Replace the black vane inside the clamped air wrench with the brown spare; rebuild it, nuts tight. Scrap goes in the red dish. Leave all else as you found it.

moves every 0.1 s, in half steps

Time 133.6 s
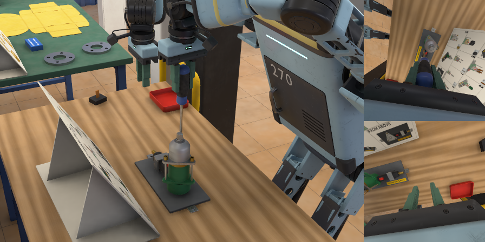C531 R477662573500600500455500589030e490617649 L505639520501600500416501446029e562568471

hold
L498498501
L497486499500506500500
L497482499501548502500
L499488498501592502500e491522480
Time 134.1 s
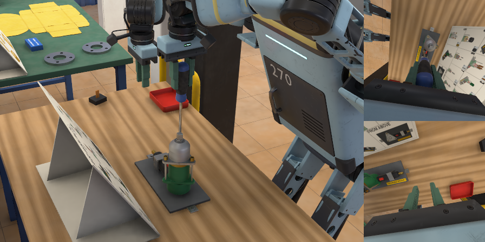C531 R477662573500600500455500589030e490617649 L504637520501600500409501459029e562569470

L499498498500612500500e486530480
L497500499498616501500
L497500499498616501500e485532481
L498500501499614498500
L498502501499614498500e487530487
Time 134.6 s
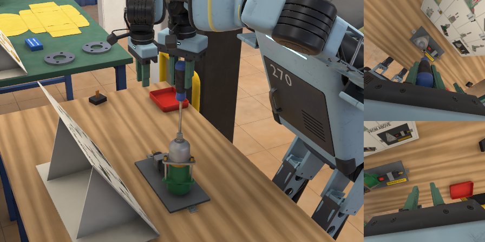C531 R477662573500600500455500589030e490617649 L504636520500600499420501560029e558577465

L498504501500616500500
L498500501500616500500e489528488
L498500501500616500500
L499500503498614501500e490526492
L501502502498614501500e489524495
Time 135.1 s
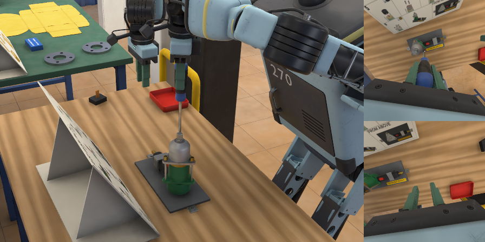C531 R477663573500600500455500589030e490617649 L504637520499600500516501599029e555585462

L501502502500616500500
L502500503500616500500e492520496
L501502502500616500500
L501500502498618501500
L501502502498616501500e493520497
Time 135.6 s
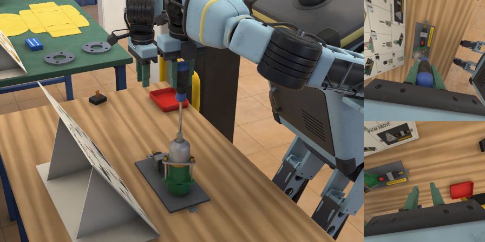C531 R477663573500600500455500589030e490617649 L504637520499600501595501531029e552592460

L503500501498616501500
L503500501500616500500
L502502499500614500500e493522497
L502502499500616500500
L502500499498616501500
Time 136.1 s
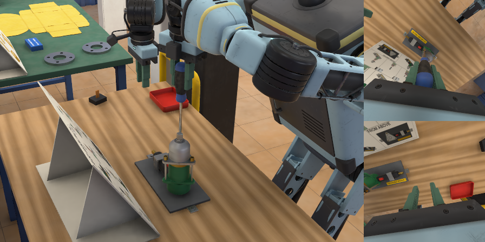C531 R477663573500600500455500589030e490617649 L504637520500600501571501430029e551598460

L503500501498616501500e496514501
L502502499500608500500
L502504499500568500500
L500506500
L500510500
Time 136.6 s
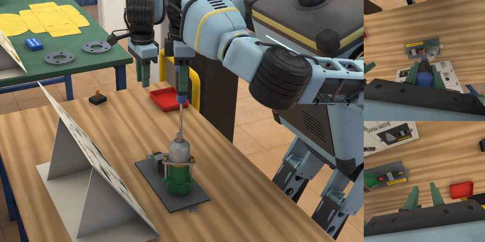C531 R477663573500600500455500589030e490617649 L505638520500600501506501400029e550601460

L500516500500492500500
L500510500500452500500e504498495
L497504499500408500500e504484499
L496500501500388500500
L497498502498386501500
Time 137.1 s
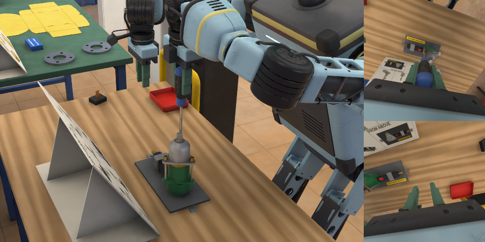C531 R477663573500600500455500589030e490617649 L505640520501600501558501419029e550600459

L498498504498384501500e503480505
L498498504498384501500e507476503
L500498500501384502500e507472503
L501498497501384502500
L498498497501384502500
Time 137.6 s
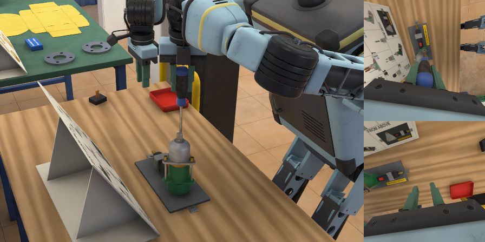C531 R477663573500600500455500589030e490617649 L504640521499600500599501514029e552595460

L496498498500382500500e506474505
L495498496500382500500
L496498498500384500500e506476508
L497500499500384500500
L498500501498384501500e508470512
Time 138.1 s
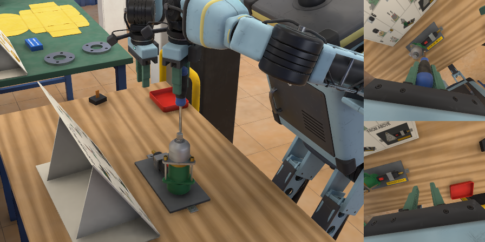C531 R477663573500600500455500589030e490617649 L504640520500600500533500594029e553589461

L502500499499384503500
L503498498499384503500e512470507
L502498496501386502500
L499498496500384500500e511472509
L499498496500384500500
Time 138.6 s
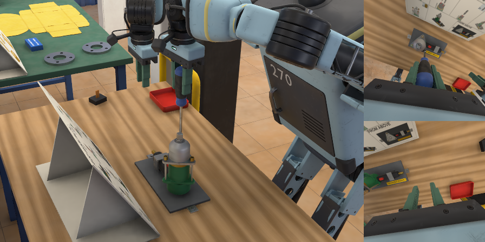C531 R477663573500600500455500589030e490617649 L504640519500600500431501573029e556582463

L499498498498384501500e513468515
L498498501498384501500
L499498503498386501500e513464523
L501498502499386503500
L503498501499392503500e517466518
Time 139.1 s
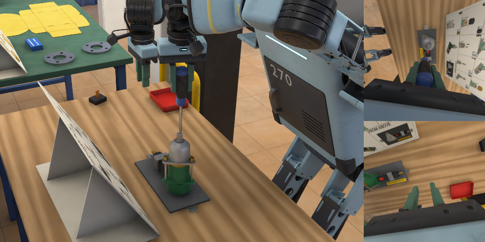C531 R477662573500600500455500589030e490617649 L504640520502600500404501474029e559573468

L502500499499432503500
L500500500499476503500
hold
hold
L499486498
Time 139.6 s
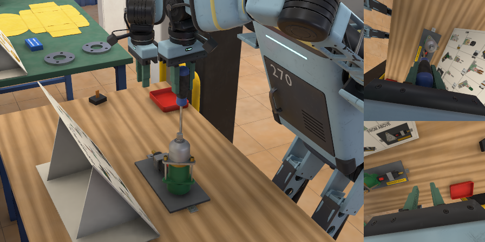C531 R477663573500600500455500589030e490617649 L505640520501600500416501446029e561571469

L499476498498508501500
L497478499498550501500
L498490501500594500500e490522485
L499498498500612500500e488528482
L499500498500616500500
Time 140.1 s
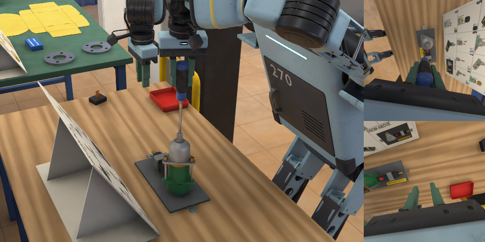C531 R477663573500600500455500589030e490617649 L504636519500600499400500500029e560574467

L498500501499618498500e485532486
L498500501499618498500
L498500501500618500500e488528489
L498502501500618500500
L499500503498618501500e490524492
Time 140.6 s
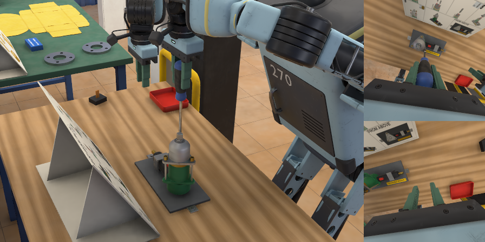C531 R477662573500600500455500589030e490617649 L504636520500600499456501590029e556583463

L499500503500618500500
L499500503500618500500e489524495
L501504502500618500500
L501500502498616501500
L501500502498618501500e492522496
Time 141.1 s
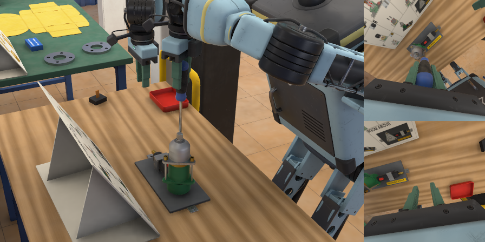C531 R477663573500600500455500589030e490617649 L504636520499600500560501580029e553590461

L501500502500618500500
L503500501500618500500e492520498
L503500501498618501500
L503500501498618501500e493518500
L501500502500618500500
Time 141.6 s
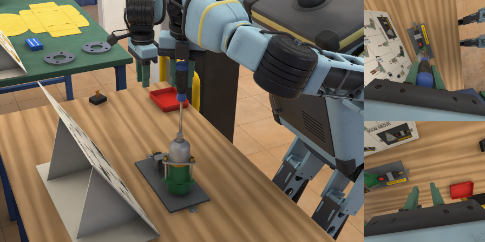C531 R477662573500600500455500589030e490617649 L504636520499600501598501482029e551596460

L502502499500618500500
L502502499498618501500e494520499
L502500499498620501500
L502500499500618500500e497512499
L501502497500610500500
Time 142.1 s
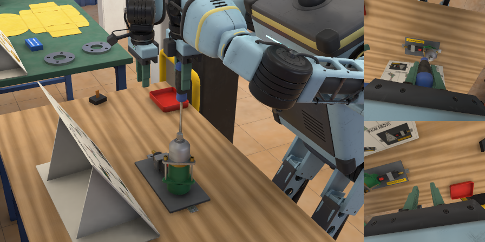C531 R477663573500600500455500589030e490617649 L505637520500600501527500404029e550601460

L499502498500568500500e500500500
L500506500500526500500
L501510502e505490497
L501514502500492500500e505490497
L500510500500452500500e504484499
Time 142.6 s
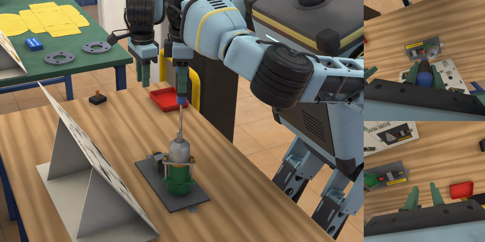C531 R477662573500600500455500589030e490617649 L505639520501600501499501400029e550600460

L498504501500408500500e506484498
L499500503500386500500
L501498502500384500500e506480501
L500498500500384500500
L499498498500384500500e509480499
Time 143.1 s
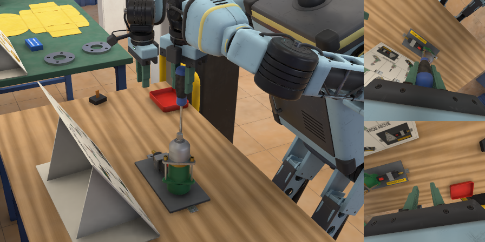C531 R477663573500600500455500589030e490617649 L505640520500600501583501444029e552596459

L496498498500384500500
L493498497500382500500e505474507
L494502499499382498500
L496498501498384501500
L500498500498390501500
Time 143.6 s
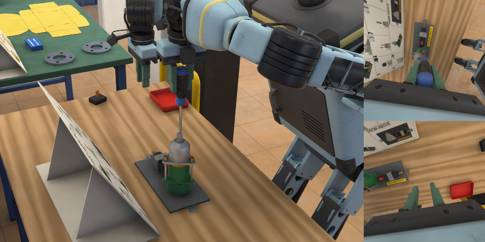C531 R477663573500600500455500589030e490617649 L504640520500600500588500548029e553591461

L500498500498394501500
L501498497500392500500e509474506
L502498496500386500500
L501498494500386500500e510472508
L499500496500384500500
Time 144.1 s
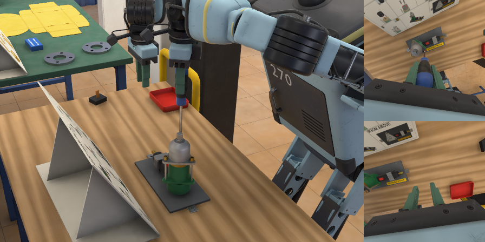C531 R477663573500600500455500589030e490617649 L504640520499600500503500600029e555584462

L498498497500384500500e510468515
L498498501499382498500
L499498503498382501500
L504500502498384501500e514466517
L504498499501384502500
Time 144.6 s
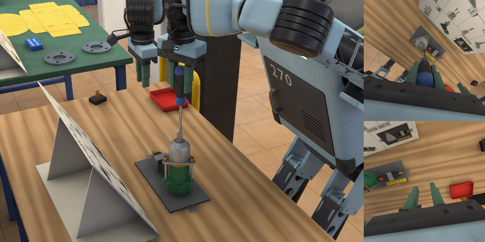C531 R477663573500600500455500589030e490617649 L504640520501600499412501548029e558576466

L506498498501384502500e517466515
L504500499500382500500
L500498500500384500500e515466526
L497498499500418500500
L498498501500466500500
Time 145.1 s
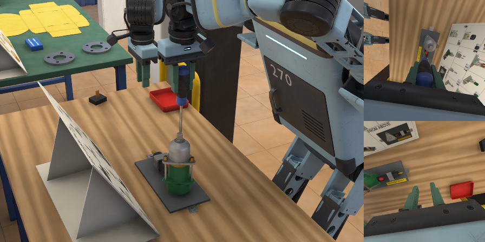C531 R477663573500600500455500589030e490617649 L505639519501600500412501452029e562568471

hold
hold
R507490488500504500500 L500480500
R514482474500510500500 L501456497
R527480450500518500500 L505428487
